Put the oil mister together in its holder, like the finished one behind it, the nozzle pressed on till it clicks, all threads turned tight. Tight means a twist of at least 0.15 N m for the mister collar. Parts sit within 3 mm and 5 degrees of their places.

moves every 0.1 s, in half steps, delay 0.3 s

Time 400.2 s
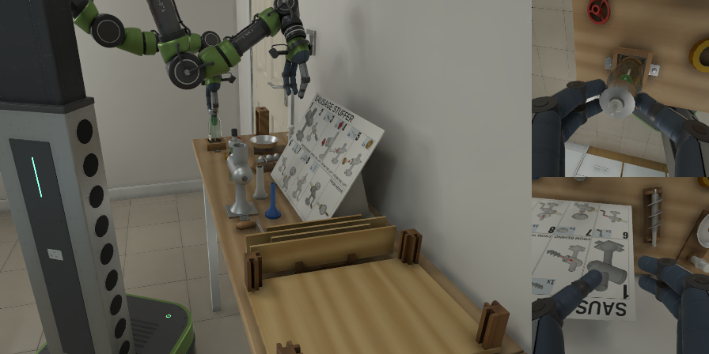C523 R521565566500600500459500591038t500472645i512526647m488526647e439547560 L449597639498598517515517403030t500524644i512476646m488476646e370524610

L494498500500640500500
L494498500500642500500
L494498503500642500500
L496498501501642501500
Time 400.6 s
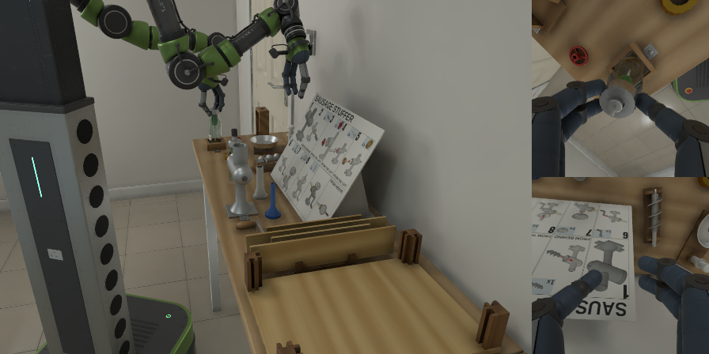C523 R521565566500600500459500591038t500472645i512526647m488526647e439547560 L449597640512598513437518424030t500524644i512476646m488476646e376517612

L497498503501642499500
L497498500501642499500
L499498501501642499500
L499498501503642500500
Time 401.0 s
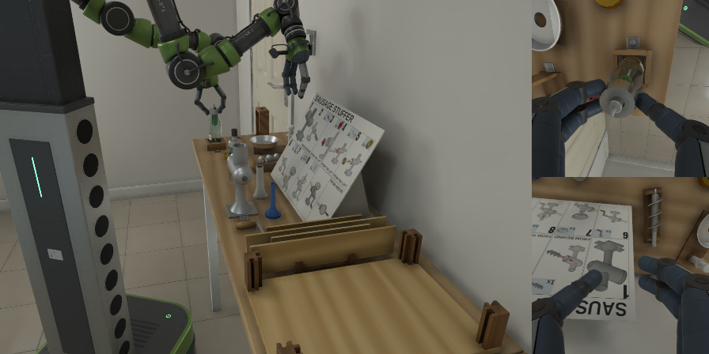C523 R521565566500600500459500591038t500472645i512526647m488526647e439547560 L449598640518598500402518497030t500524644i512476646m488476646e379515610

L500498500501642499500
L500498500501642499500
L500498500501640499500
L500498500501640499500
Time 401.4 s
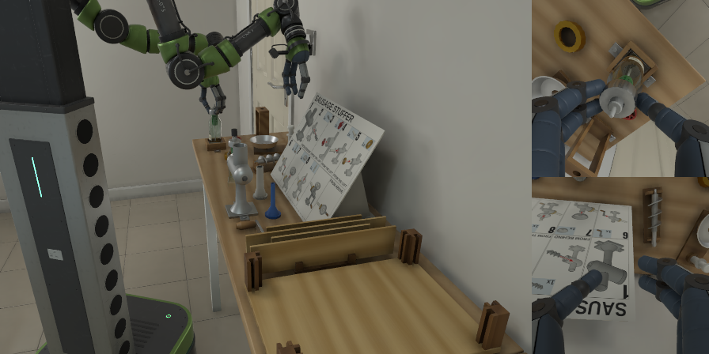C523 R521565566500600500459500591038t500472645i512526647m488526647e439547560 L449598640512598487433518572030t500524644i512476646m488476646e375521606

L500498497501640499500
L500498497501642499500
L500498497501642499500
L500498497501634499500
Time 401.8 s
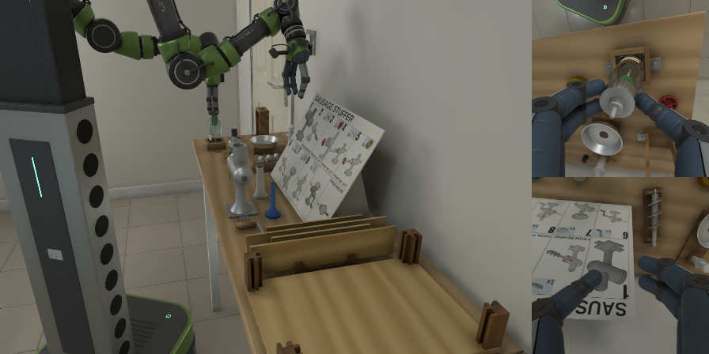C523 R521565566500600500459500591038t500472645i512526647m488526647e439547560 L449598640498598482508518598030t500524644i512476646m488476646e369527603

L500496497500594497500
L499496499500550497500
hold
L497498500
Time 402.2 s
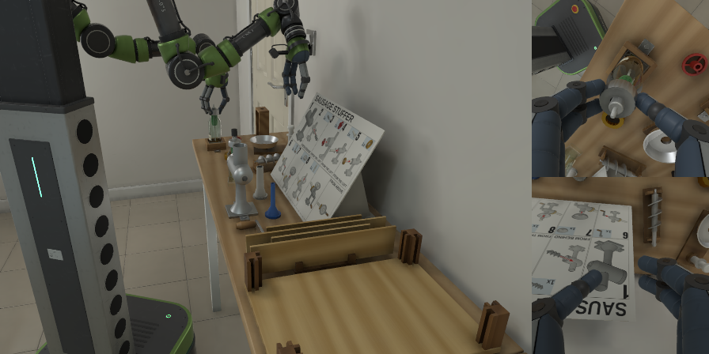C523 R521565566500600500459500591038t500472645i512526647m488526647e439547560 L450598640486598489577518561030t500524644i512476646m488476646e364531603

hold
hold
hold
L496496499500496500500t500492498i500507498m500508498
L496496499500488500500t500497499i500503499m500503499
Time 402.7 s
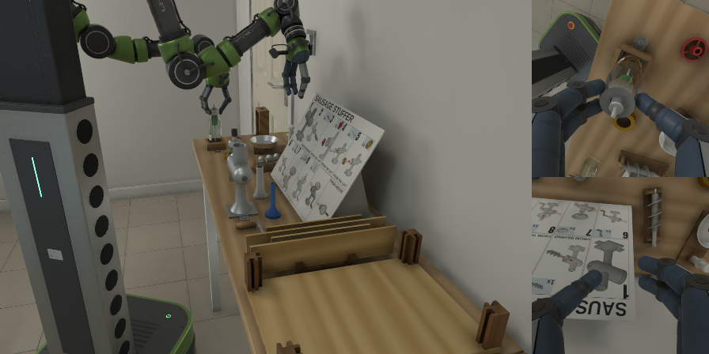C523 R521565566500600500459500591038t500472645i512526647m488526647e439547560 L450598640486599491585517550030t500524644i512476646m488476646e363532604

L497496500501470501500t500501500i500499500m500499500
L497498500501448501500t500502500i500498500m500498500
L496496501501414501500t500503500i500496500m500496500
L493498501500386500500t500504500i500496500m500496500
L493498501500368500500t500505500i500494500m500495500
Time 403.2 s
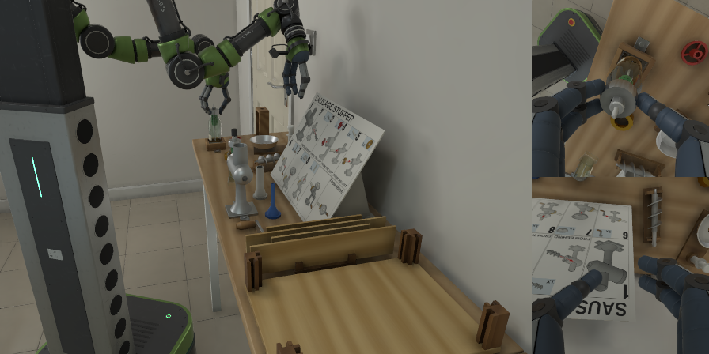C523 R521565566500600500459500591038t500472645i512526647m488526647e439547560 L450598640486598490581517556032t500525645i512476646m488476646e363531603

L494498500501362501500i500496500m500497500
L494498500501362501500
L494496500501362501500m500499500
L493498499503360500500t500501501
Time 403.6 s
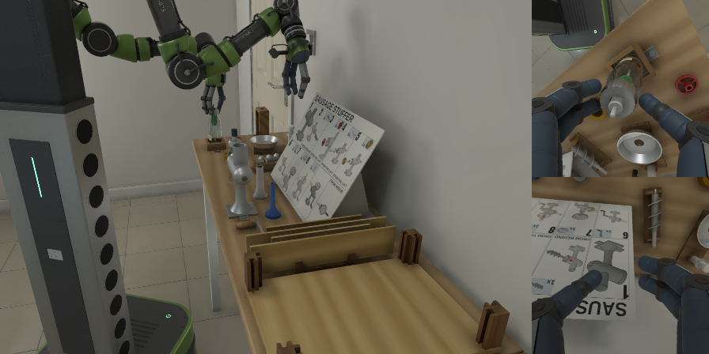C523 R521565566500600500459500591038t500472645i512526647m488526647e439547560 L449598641493598483536518592041t500529645i512471646m488471646e366530603

L494498497501360501500
L493498496501360501500
L493496496500362500500
L493496496501362501500
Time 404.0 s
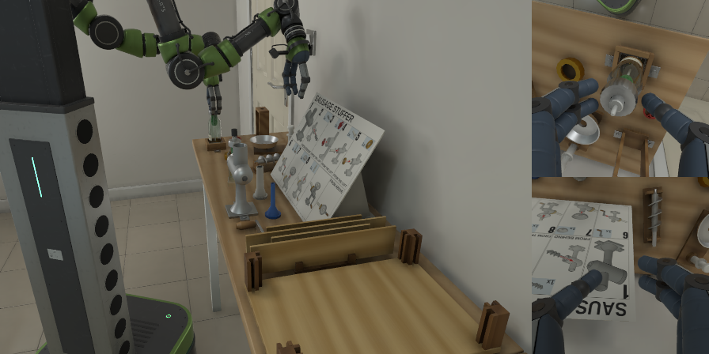C523 R521565566500600500459500591038t500472645i512526647m488526647e439547560 L449598641507598484457518588045t500532645i512469646m488469646e372524605

L496496496501362501500
L497496494500360500500
L497498494500360500500
L497498494500360500500
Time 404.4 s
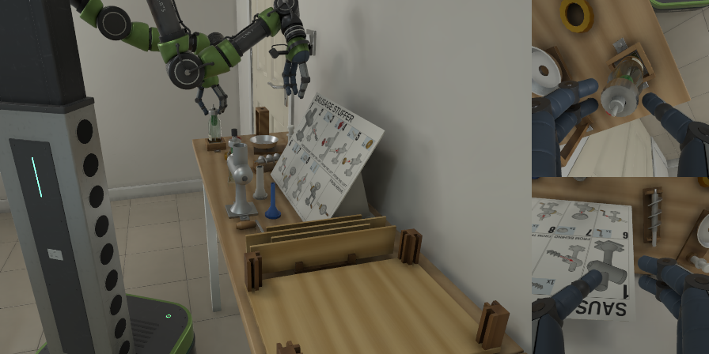C523 R521565566500600500459500591038t500472645i512526647m488526647e439547560 L449598640517598495405518528046t500532646i512469646m488469646e378517608

L499498496500362500500
L499498496500362500500
L499498496500360500500
L497498497500360500500
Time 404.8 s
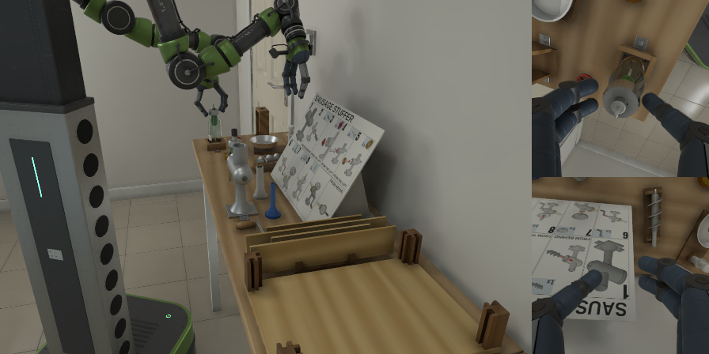C523 R521565566500600500459500591038t500472645i512526647m488526647e439547560 L449598640515598509416517449046t500532646i512469646m488469646e379514611

L500498497500360500500
L500498497499362499500
L501498499500362497500
L500498500501362499500
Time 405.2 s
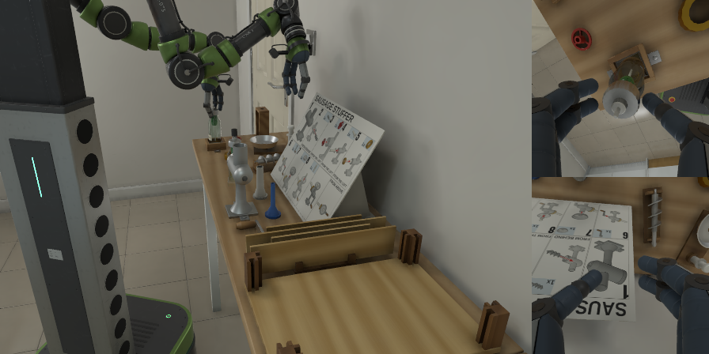C523 R521565566500600500459500591038t500472645i512526647m488526647e439547560 L449598640503598518481518403046t500532646i512469646m488469646e375519611

L499498501501360499500
L499498501500360500500
L499498501501362499500
L499498501501370499500
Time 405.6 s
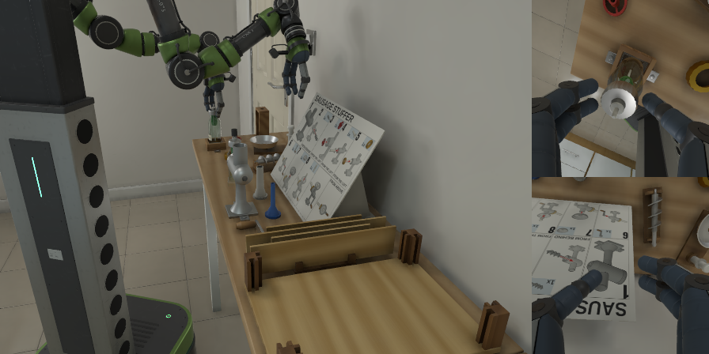C523 R521565566500600500459500591038t500472645i512526647m488526647e439547560 L450598640489598514558518421046t500532646i512469646m488469646e368526609

L500498500501386499500
L499498499500424497500
L499498499501462499500
L497498497501488499500
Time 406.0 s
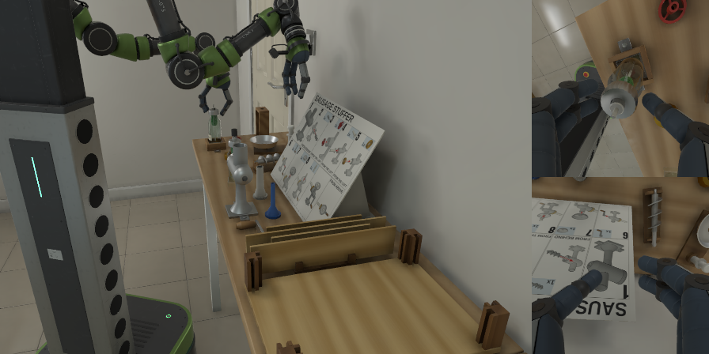C523 R521565566500600500459500591038t500472645i512526647m488526647e439547560 L450598640481598502598519489046t500532646i512469646m488469646e364530606

hold
hold
L497500497500502500500t500495500i500504500m500504500
L497500497500508500500t500487500i500512500m500512500
